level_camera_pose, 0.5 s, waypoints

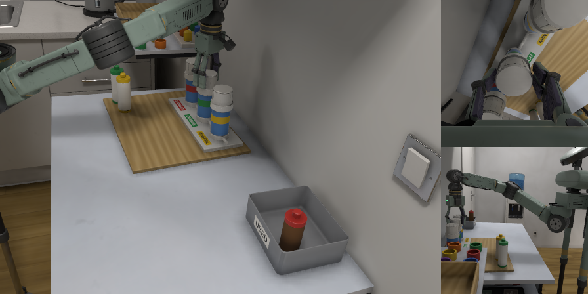R -1 485 1166, 0 100 0, -61 0 -80, 68. Base. Camera 652, 4 53 85, 100 -8 0
R500621541500600500439500420068 B500500500

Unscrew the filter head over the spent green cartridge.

R500621541500600500439500421048
